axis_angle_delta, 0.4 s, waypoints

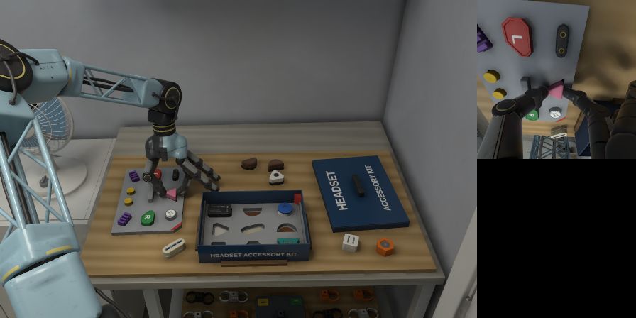R 703 -156 53, -20 4 -98, -18 -98 0, 25, tips 0 -27 176, 30 126 156, 0 21 179, -30 124 158. Base. Camera -302 -151 943, 77 -15 -63, -22 -98 -3

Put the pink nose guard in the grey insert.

position: 0.0 0.0 0.0; gripper: 2.7; thumb: 0.0 0.1 0.1; index: 0.0 0.0 0.0; middle: 0.0 0.2 0.0; ring: 0.0 0.0 0.0
base: 0.0 0.0 0.0
